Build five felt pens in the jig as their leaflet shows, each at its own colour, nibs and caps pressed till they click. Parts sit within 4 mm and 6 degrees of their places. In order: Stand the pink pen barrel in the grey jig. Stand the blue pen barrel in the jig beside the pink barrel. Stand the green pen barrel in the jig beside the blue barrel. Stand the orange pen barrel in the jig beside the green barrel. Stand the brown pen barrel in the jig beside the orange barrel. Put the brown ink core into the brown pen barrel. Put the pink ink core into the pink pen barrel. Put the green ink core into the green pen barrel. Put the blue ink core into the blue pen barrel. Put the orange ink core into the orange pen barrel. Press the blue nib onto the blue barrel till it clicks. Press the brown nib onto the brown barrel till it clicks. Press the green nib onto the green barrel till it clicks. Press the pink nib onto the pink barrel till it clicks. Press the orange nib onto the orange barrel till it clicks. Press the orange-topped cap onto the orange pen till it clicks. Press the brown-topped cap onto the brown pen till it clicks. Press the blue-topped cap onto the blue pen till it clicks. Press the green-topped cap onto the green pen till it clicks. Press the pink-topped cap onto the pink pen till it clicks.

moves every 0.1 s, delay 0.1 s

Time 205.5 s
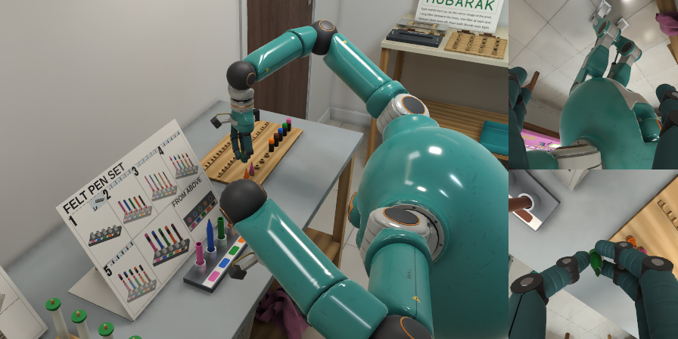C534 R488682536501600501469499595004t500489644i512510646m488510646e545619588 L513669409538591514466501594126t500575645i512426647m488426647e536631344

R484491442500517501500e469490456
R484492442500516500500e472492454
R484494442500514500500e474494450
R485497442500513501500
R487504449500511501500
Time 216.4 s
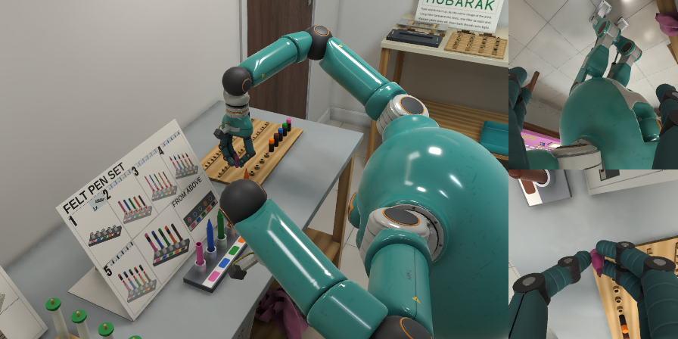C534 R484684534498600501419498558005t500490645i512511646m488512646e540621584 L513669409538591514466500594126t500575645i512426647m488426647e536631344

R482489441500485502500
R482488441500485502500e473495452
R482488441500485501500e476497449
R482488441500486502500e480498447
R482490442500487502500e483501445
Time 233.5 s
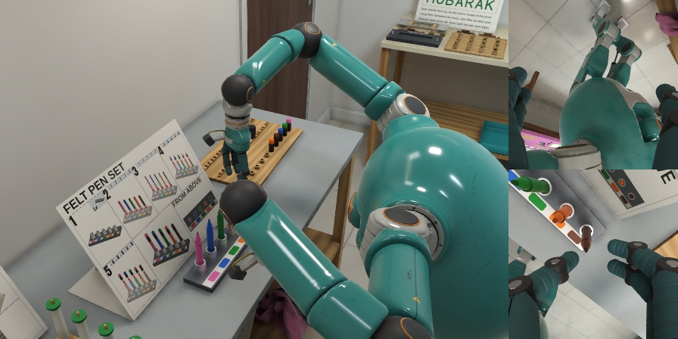C534 R486678515496600503461496592029t500477646i512522646m488522646e533614572 L513669409538591514466500594126t500575645i512426647m488426647e536631344

R517511557500487499500
R517511557500486499500e537511537
R516511557500485499500
R516510557500485499500
R517511557500485498500
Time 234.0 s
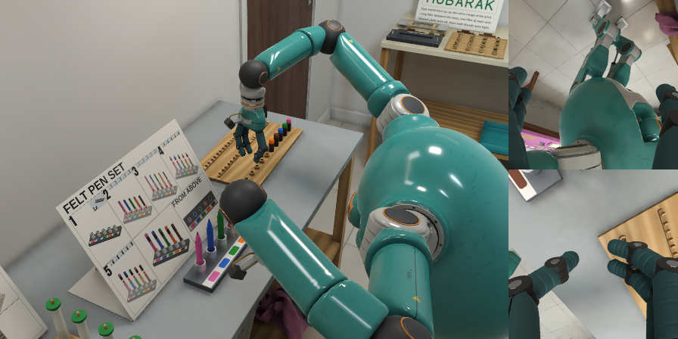C534 R496684547497600501439497579029t500477646i512522646m488522646e554621595 L513669409538591514466500594126t500575645i512426647m488426647e536631344

R517511557500485499500
R516510557500486499500e539509517
R516510556500487499500
R516511556500488499500
R516513555501489499500
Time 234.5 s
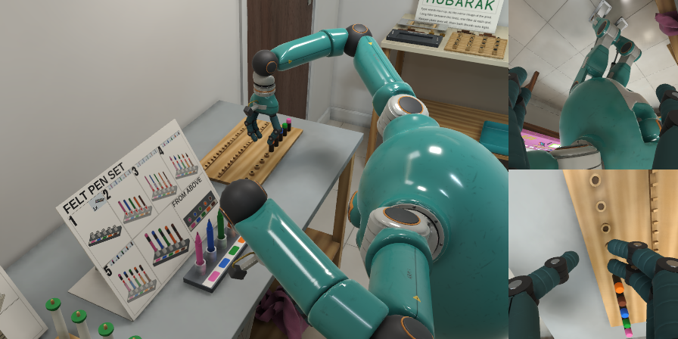C534 R505690578499600500420499560029t500477646i512522646m488522646e575628606 L513669409538591514466500594126t500575645i512426647m488426647e536630344

R513514549501491500500
R511516539500493500500
R507518525500495500500
R504518513
R502512505
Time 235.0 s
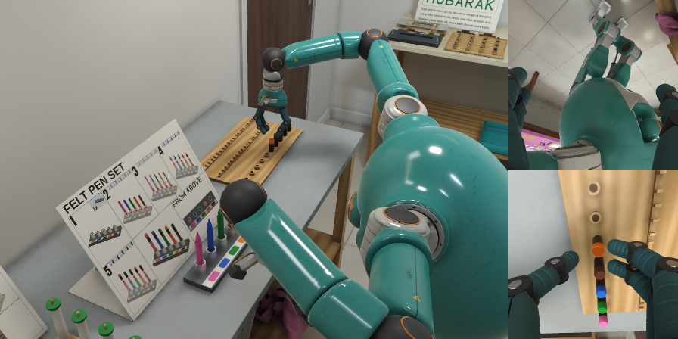C534 R513698601500600499412500547029t500477646i512522646m488522646e587632608 L513669409538591514466500594126t500575645i512426647m488426647e536630344

hold
hold
hold
R499508501500499499500
R499516502
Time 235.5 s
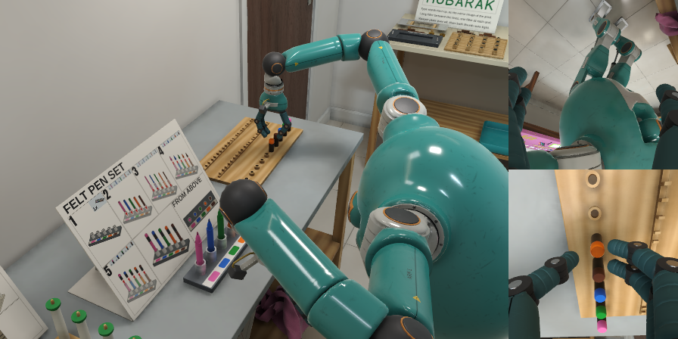C534 R513701603500600500411500546029t500477646i512522646m488522646e587632609 L513669409538591514466500594126t500575645i512426647m488426647e536630344

R500517501
R500514500
R500508500
hold
hold
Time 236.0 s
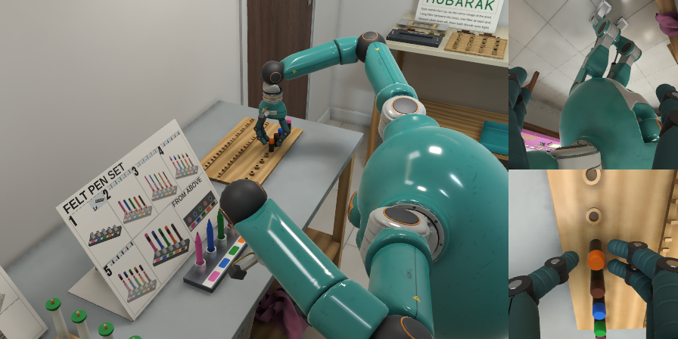C534 R513708603501600500411501546029t500477646i512522646m488522646e585634609 L513669409538591514466500594126t500575645i512426647m488426647e536630344

Rt500504500i500497501m500497501
Rt500512500i500489501m500489501
Rm500489500
Rt500503499i500497499m500497499
Rt500509496i500492497m500492497
Rt500515493i500489495m500488495
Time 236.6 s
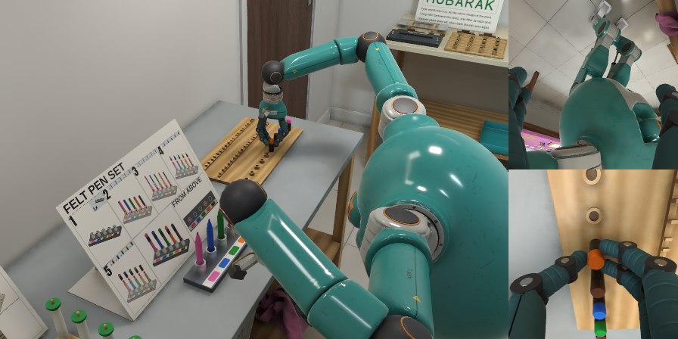C534 R513708603501600500411501546011t500486646i512514647m488514647e586634609 L513669409538591514466500594126t500575645i512426647m488426647e536630344

Rt500518492i500485494m500485494
Rt500517493
Rm500486495
hold
Rm500486494
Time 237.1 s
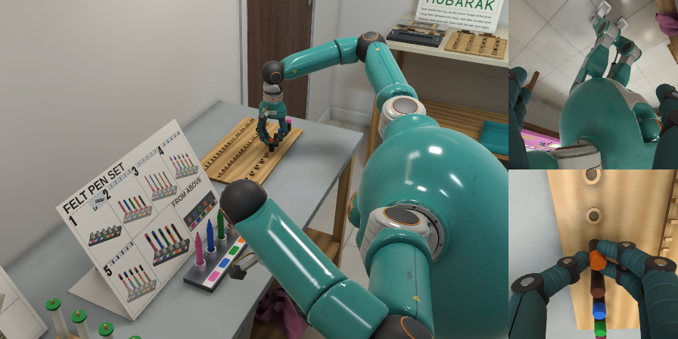C534 R513708603500600500411500546006t500489644i512512646m488512646e586634609 L513669409538591514466500594126t500575645i512426647m488426647e536630344

hold
Rt500514493i500488495m500487494
hold
Rt500513494m500488495
Ri500489496
R500495500
R500489499
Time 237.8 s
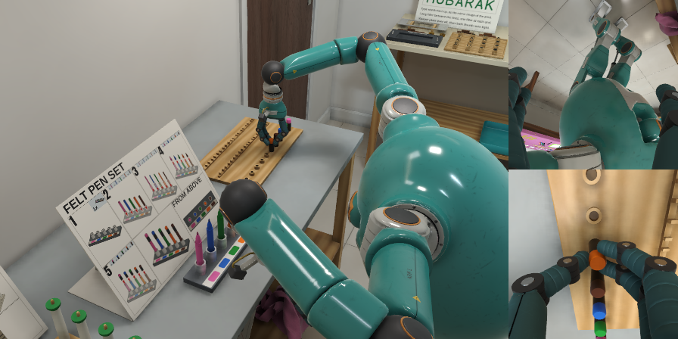C534 R513708603501600500411501546006t500489644i512512646m488512646e586634609 L513669409538591514466500594126t500575645i512426647m488426647e536630344

R500481498
R498476494
R494474483501498500500e495491497
R491474470501495500500
R488476457500492500500
